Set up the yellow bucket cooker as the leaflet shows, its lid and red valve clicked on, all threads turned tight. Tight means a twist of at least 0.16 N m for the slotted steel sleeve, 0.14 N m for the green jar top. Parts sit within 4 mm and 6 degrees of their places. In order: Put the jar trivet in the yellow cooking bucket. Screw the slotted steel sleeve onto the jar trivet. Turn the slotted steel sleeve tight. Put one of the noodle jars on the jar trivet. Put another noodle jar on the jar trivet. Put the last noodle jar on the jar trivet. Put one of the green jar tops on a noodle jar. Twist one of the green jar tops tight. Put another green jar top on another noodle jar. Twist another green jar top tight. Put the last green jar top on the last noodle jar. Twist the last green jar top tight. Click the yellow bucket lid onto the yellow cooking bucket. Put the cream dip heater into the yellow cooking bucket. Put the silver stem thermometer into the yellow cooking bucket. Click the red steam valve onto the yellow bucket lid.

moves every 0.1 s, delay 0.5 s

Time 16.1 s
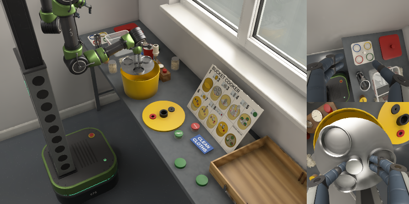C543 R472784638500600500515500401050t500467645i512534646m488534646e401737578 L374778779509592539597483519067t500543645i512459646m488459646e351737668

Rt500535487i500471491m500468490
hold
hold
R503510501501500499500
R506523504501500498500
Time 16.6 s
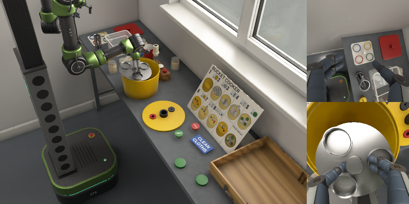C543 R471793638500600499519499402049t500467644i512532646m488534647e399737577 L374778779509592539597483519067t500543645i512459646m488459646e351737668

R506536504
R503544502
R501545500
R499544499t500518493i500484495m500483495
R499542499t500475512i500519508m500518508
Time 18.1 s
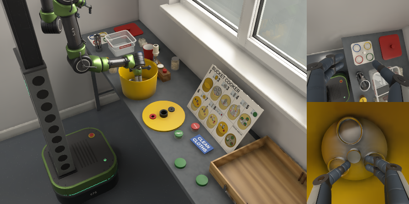C543 R473823639502600501519500402034t500474646i512525647m488525646e405737580 L374778779509592539597483519067t500543645i512459646m488459646e351737668

R502499500500519500500
R502499500500519500500
R502499500500518500500
R501499500500512500500
R500501499
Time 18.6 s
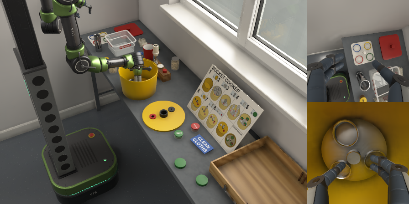C543 R473823640501600500502500400062t500459646i512539647m488539647e404738580 L374778779509592539597483519067t500543645i512459646m488459646e351737668

R500508499500502500500
R499516499
R499519499
R499518499
R500512499
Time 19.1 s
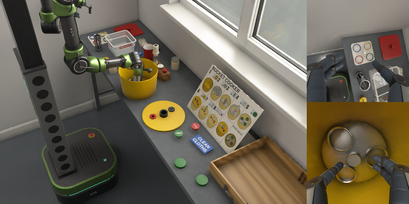C543 R474823640500600500475500403069t500456646i512542647m488542646e402737578 L374778779509592539597483519067t500543645i512459646m488459646e351737668

hold
R499501499
hold
hold
Rt500508500i500492500m500491500
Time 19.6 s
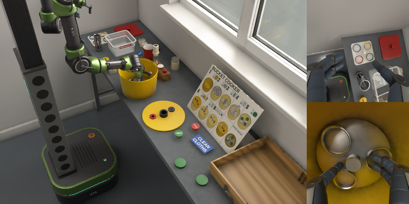C543 R474829640500600500473500404069t500456646i512542647m488542646e404738580 L374778779509592539597483519067t500543645i512459646m488459646e351737668

Rt500512500i500488500m500488500
Rt500512500i500488500m500488500
Rt500501500m500494500
Rt500513497i500491498m500491498
Rt500528491i500481495m500480495
Rt500539485i500473492m500473492
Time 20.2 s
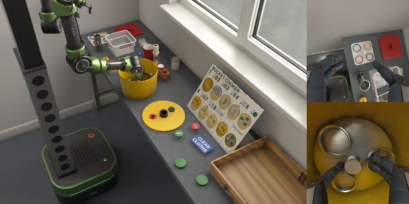C543 R474830640500600500473500404061t500460646i512539647m488539647e404737580 L374778779509592539597483519067t500543645i512459646m488459646e351737668

Rt500537486m500472492
R499498499501499500500t500538485i500471491m500469491
R499496499501496500500i500470491
R500494499501492500500t500537485
R500493499500486500500
R500494500500482500500
R500497500500479500500
R500498500500478500500
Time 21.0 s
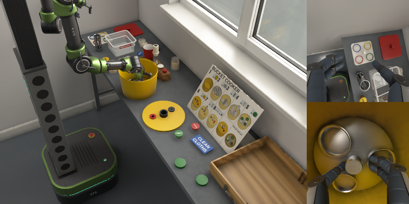C543 R474830640500600500474499404050t500466645i512533646m488533646e404738580 L374778779509592539597483519067t500543645i512459646m488459646e351737668

R500499499501478500500
R500500499501482500500
R499503499501487500500
R499504500500492500500
R499503499
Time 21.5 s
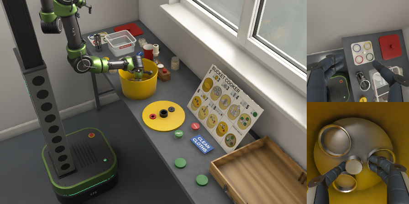C543 R474829640500600500494500400050t500466645i512533646m488533647e406737581 L374778779509592539597483519067t500543645i512459646m488459646e351737668

R500501500
hold
R499500499
R499500499
hold
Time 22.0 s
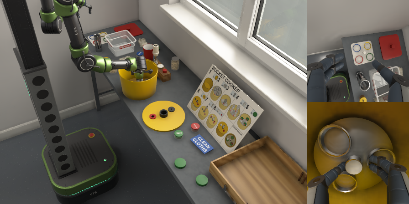C543 R474830640500600500519500402050t500466645i512533646m488533647e410737583 L374778779509592539597483519067t500543645i512459646m488459646e351737668

hold
Rt500520495i500484497m500484497 L506502492498503502500
Rt500501500i500499500m500499500 L514506484495507504500
Rt500499500i500501500m500501500 L524510474492511506500
Rt500498500i500503500m500503500 L529513468490513507500
Rt500497500i500504500m500504500 L532514465488515507500
Rt500495500i500506500m500506500 L532515465487515507500
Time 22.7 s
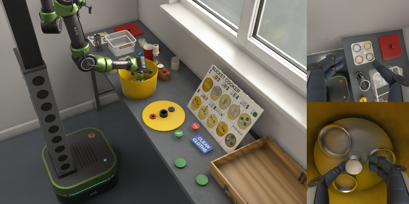C543 R474830640500600500520500402050t500466645i512533646m488533647e411737584 L374778779509592539597483519067t500543645i512459646m488459646e351737668

Rt500495500i500506500m500506500 L531516467486515507500
R500497499i500506500m500506500 L530516468486514506500
R499486499 L526517472486513506500
R500472499501501498500t500500501i500501500m500501500 L522517476488512505500
R500456498503502495500i500499500m500499500 L514517484490510504500
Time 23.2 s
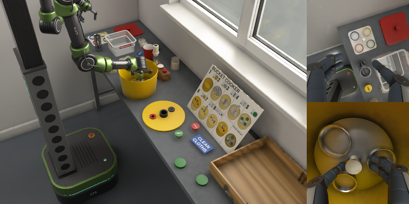C543 R474830640500600500520500402058t500462645i512537646m488537647e411737584 L385783767505597525600494503067t500543645i512459646m488459646e349737667

R499445496505504491500m500498500 L507516491493507503500
R500439492506505489500 L502510496
R502438488506506488500i500499500
R505440481506507489500
R508444474506508490500
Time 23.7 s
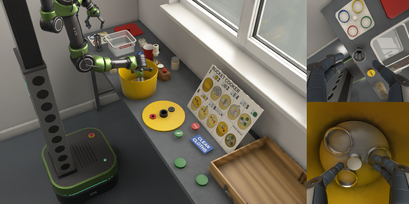C543 R475824640501600501519500402068t500458645i512543647m488543647e409737582 L397791754498600506599503483067t500543645i512459646m488459646e349737673

R511452464505508491500
R512461456503508493500
R513472447502508495500
R513480442501508497500
R512486439499508498500
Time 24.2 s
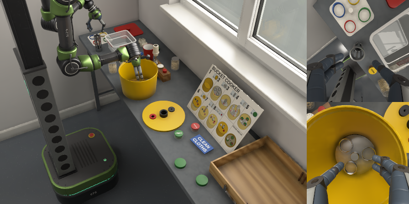C543 R476799635517598508512506401066t500458646i512542647m488541647e393737574 L398794753496600501598504479067t500543645i512459646m488459646e350737676

R511489438498508498500
R509491437497509499500
R507492436496510499500
R505492436495511499500
R503492436495511498500
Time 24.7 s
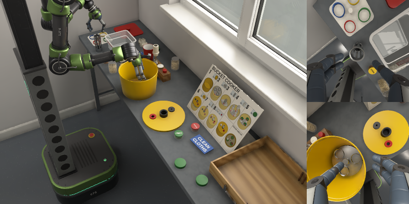C543 R481784614527596510501510401066t500458646i512542647m488541647e382735575 L398794753496600501598504479067t500543645i512459646m488459646e350738676

R501493436495512497500
R500494436495512496500
R499495437496512496500
R498496441497511497500
R499497451497510497500
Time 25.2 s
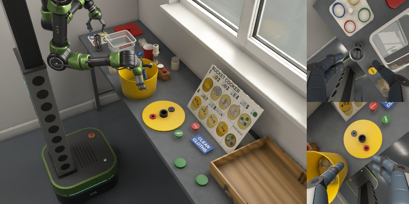C543 R485780587530596502487506401066t500458646i512542647m488541647e381735583 L398794753496600501598504479067t500543645i512459646m488459646e350737676

R499498464497507498500
R499499478498504499500
hold
hold
hold
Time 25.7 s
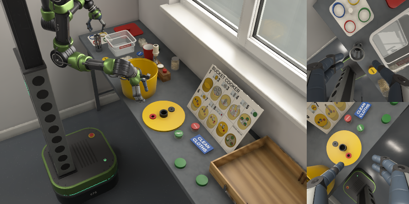C543 R484778560534594492470503405066t500458646i512542647m488541647e385735590 L398794753496600501598504479067t500543645i512459646m488459646e350737676

hold
hold
hold
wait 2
L498509499
L497518499
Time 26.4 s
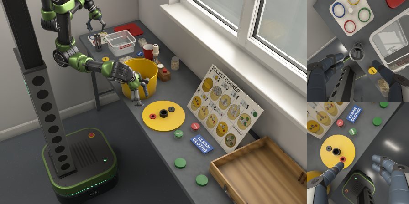C543 R484777553535593488466501406066t500458646i512541647m488541647e387735590 L398794753496600501598504479067t500543645i512459646m488459646e350737676

L497526499
L498528500
L498525500
L499519500
L499511499
hold
L499501499
hold
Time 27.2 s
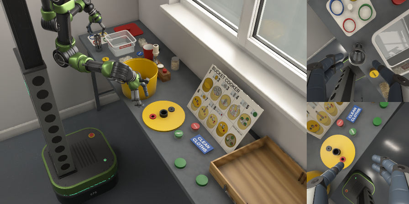C543 R484777553535593488466501406066t500458646i512541647m488541647e387735590 L397802753496600501598504479067t500543645i512459646m488459646e351738676

hold
Lt500492500i500509500m500509500
Lt500488500i500512500m500512500
Lt500488500i500512500m500512500
Lt500488500i500512500m500512500
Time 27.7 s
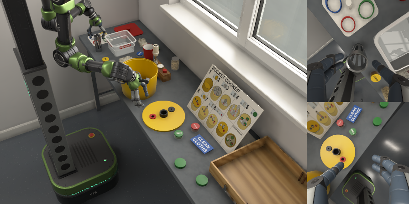C543 R484777553535593488466501406066t500458646i512541647m488541647e387735590 L397807753496600501598504479067t500543645i512459646m488459646e351738676

Lt500496499i500503500m500503500
Lt500488496i500509498m500508498
Lt500478492i500516495m500515495
Lt500474490i500520494m500519494
L500493499t500474491i500522494m500521494
L500483498500501500500t500475491i500523493
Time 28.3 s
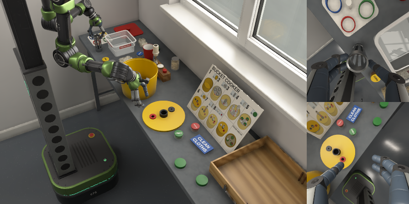C543 R484777553535593488466501406066t500458646i512541647m488541647e387735590 L397807753496600501598504479043t500531646i512470647m488471647e351738676

L505473492500502500500
L512466481499504501500
L520465468499506501500
L526466457499506501500
L531468451499506501500
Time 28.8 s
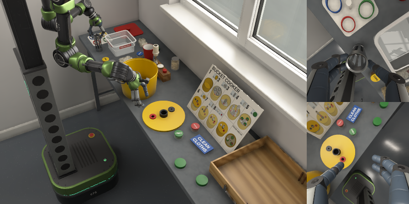C543 R484777553535593488466501406066t500458646i512541647m488541647e387735590 L397807753496600501598504479040t500528644i512471646m488472646e351738676

L533470449499506500500
L534471449499505500500
L535472449499505499500
L536472449499505499500
L536472449499506499500
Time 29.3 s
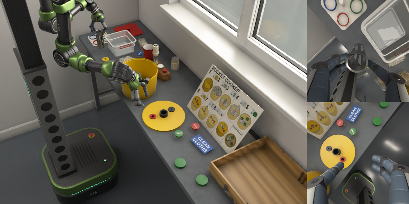C543 R484777553535593488466501406066t500458646i512541647m488541647e387735590 L404793741495600501596506472040t500528644i512471646m488472646e348737672

L536472449499506499500
L536472450500505498500
L537472450499505498500
L537472450499505498500
L537473449499505499500
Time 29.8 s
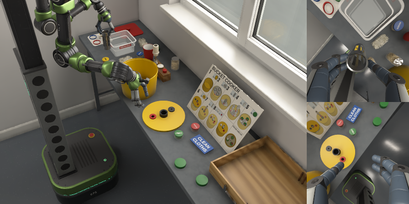C543 R484777553535593488466501406066t500458646i512541647m488541647e387735590 L419780719494600501593506464040t500528644i512471646m488472646e342737668

L537474448499505499500
L537476448499505499500
L537480447499505499500
L537486446499505499500
L538493445499505499500
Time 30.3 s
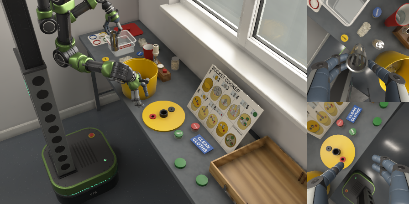C543 R484777553535593488466501406066t500458646i512541647m488541647e387735590 L435768697496600501590504457040t500528644i512471646m488472646e344737674

L537502446499505499500
L536511447500505499500
R499499500 L534522449500505499500
L533531451500504499500
L529539457500504499500
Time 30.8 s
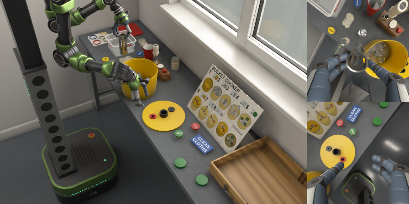C543 R484778553535593488466501406066t500458646i512541647m488541647e387735590 L452760673497600501587504450040t500528644i512471646m488472646e357737677

L525546463500504500500
L518551473501504500500t500476492
L510553484
L504548493500502499500
L500540499
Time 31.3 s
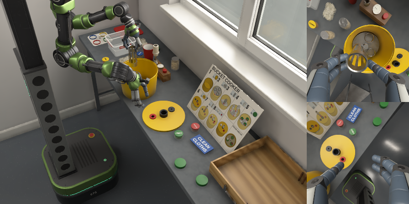C543 R484778553535593488466501406066t500458646i512541647m488541647e387735590 L468768650497600502583504444040t500528644i512471646m488472646e371735673

L498527501
L498514502
hold
hold
hold
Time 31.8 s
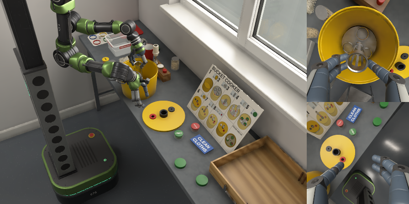C543 R484778553535593488466501406066t500458646i512541647m488541647e387735590 L474789640496600503580505440040t500528644i512471646m488472646e378733670

hold
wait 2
L498498501
hold
L498499501
hold
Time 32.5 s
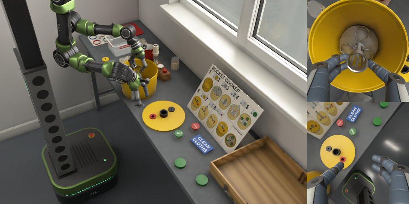C543 R484778553535593488466501406066t500458646i512541647m488541647e387735590 L474795641497600503580504440040t500528644i512471646m488472646e377733670

hold
L498505501501500501500
L498510501502500501500
L499514500502500501500
L499514500
L499514500
L499513500
L499508500
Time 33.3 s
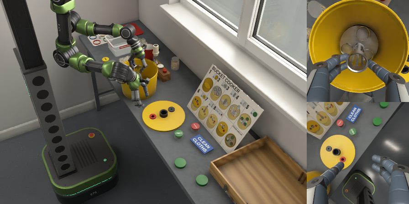C543 R484778553535593488466501406066t500458646i512541647m488541647e387735590 L474795641497600503580505440040t500528644i512471646m488472646e377733670

hold
hold
hold
L498501500500511500500
L498502500500523500500
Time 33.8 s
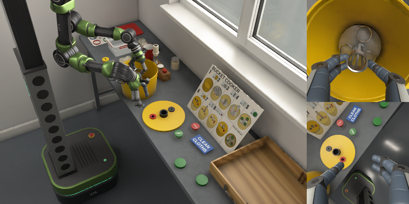C543 R484778553535593488466501406066t500458646i512541647m488541647e387735590 L474802641496600505580506440040t500528644i512471646m488472646e379733670

L498502500500536500500
L497502500500545500500t500477493i500524492
L497502500500550500500
L497502499499553500500
L498502499499553500500
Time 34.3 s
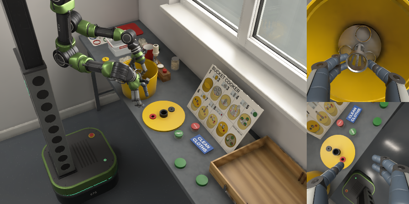C543 R484778553535593488466501406066t500458646i512541647m488541647e387735590 L474803641496600505576506435040t500528644i512471646m488472646e379733670

L498502499499554500500
L497502499500553500500
L497502499500553500500
L497502499500553501500
L496502500500554501500
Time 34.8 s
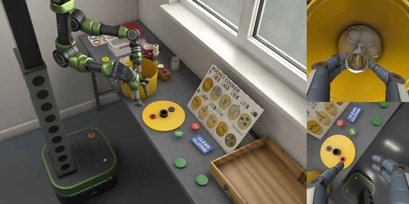C543 R484777553535593488466501406066t500458646i512541647m488541647e388735590 L473803641501600507518507402040t500528644i512471646m488472646e385731670

L496502500500554501500
L496502500500554501500
L496502500500553501500
L496502500500553501500
L496502501500553501500
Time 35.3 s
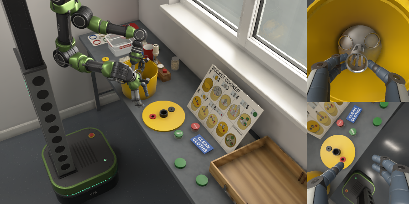C543 R484777553535593488466501406066t500458646i512541647m488541647e387735590 L473803641506600505443507418040t500528644i512471646m488472646e396725668

L496503501500554501500
L496503501501554500500
L496503501501554500500
L496503501501553500500
L496503501501553501500
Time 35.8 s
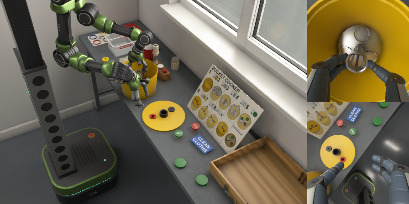C543 R484778553535593488466501406066t500458646i512541647m488541647e387735590 L473803642507600499402507484040t500528644i512471646m488472646e406719664

L496503502501554501500
L496503502500554501500
L497503502500554500500
L497503502500553500500
L497503502501553500500
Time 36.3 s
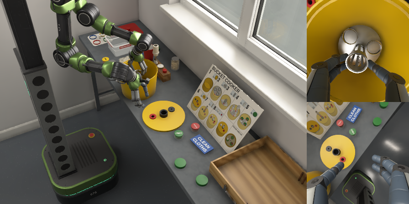C543 R484778553535593488466501406066t500458646i512541647m488541647e387735590 L473803642505600495420507559040t500528644i512471646m488472646e407717659

L497503502501553500500
L498503502501554499500
L498503502500554499500
L498503502500553499500
L498503502500553500500
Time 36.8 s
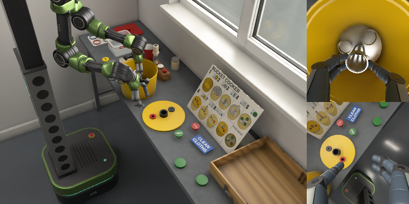C543 R484778553535593488466501406066t500458646i512541647m488541647e387735590 L473803642499600493486507599040t500528644i512471646m488472646e400722658

L499503502500553500500
L499503502500554499500t500478494m500521493
L499503502500553499500
L499503501500552499500
L499503501500546499500
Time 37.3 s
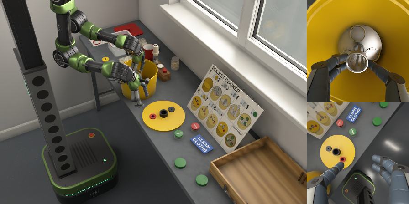C543 R484777553535593488466501406066t500458646i512541647m488541647e387735590 L474803641495600496561507579040t500528644i512471646m488472646e388728661

L500503501500538499500
L500503501500524499500
hold
hold
hold
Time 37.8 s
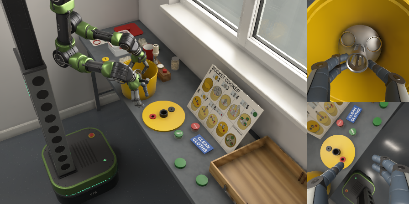C543 R484777553535593488466501406066t500458646i512541647m488541647e387735590 L473803641493600501599507513040t500528644i512471646m488472646e380732666

hold
L499501501t500482496i500518495m500516496
L499500501500501501500t500494499i500506499m500505499
L499499501t500501500i500499500m500499500
L499500501500498501500t500502500i500498500m500498500
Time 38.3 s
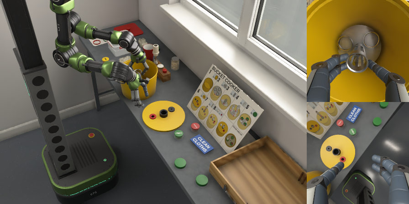C543 R484777553535593488466501406066t500458646i512541647m488541647e388735590 L474803641495600503599506485040t500528645i512471646m488473646e378733668

L499500501499487499500t500503500i500497500m500497500
L498499501499472498500t500504500i500496500m500497500
L497499501499456498500t500511500i500489500m500488500
L497499501499444498500i500491500m500489500
L499499501500437499500
L500499501501435499500t500503500m500497500
L500499501501434499500
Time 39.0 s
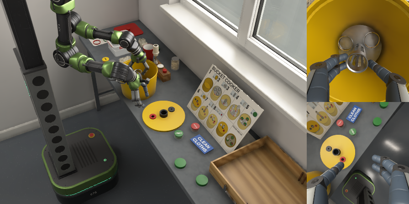C543 R484778553535593488466501406066t500458646i512541647m488541647e388736590 L474803642494600502599506489046t500531645i512468646m488469646e378733668

L499499501501434499500
L498499501501434500500
L497499501501434500500
L497499501500434500500
L497499500500434500500
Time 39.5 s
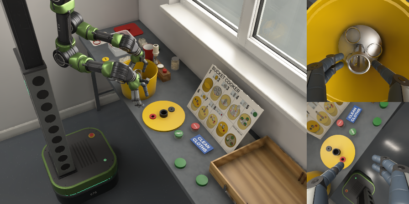C543 R484777553535593488466501406066t500458646i512541647m488541647e387735590 L473803642496600497577505564066t500542645i512459646m488458646e383731664

L498498500500434501500
L498498500500434501500
L498498500500434501500
L498499500500434501500
L498499500500435501500
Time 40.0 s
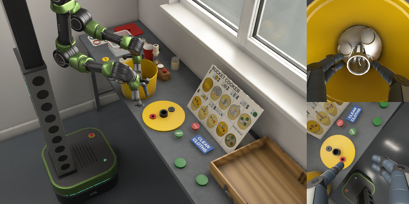C543 R484778553535593488466501406066t500458646i512541647m488541647e387735590 L473803642501600496488505599067t500542645i512459646m488458646e397723658

L498499500500436501500
L498499500500443501500
L498499500500453501500
L498499500499471500500
L499499500499486500500
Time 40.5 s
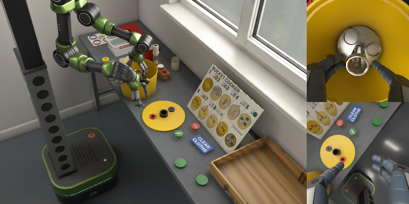C543 R484778553535593488466501406066t500458646i512541647m488541647e387735590 L473803641504600498410505544067t500542645i512459646m488458646e409715659

hold
hold
hold
Lt500495500i500504500m500504500
L498499501t500488500i500512500m500512500
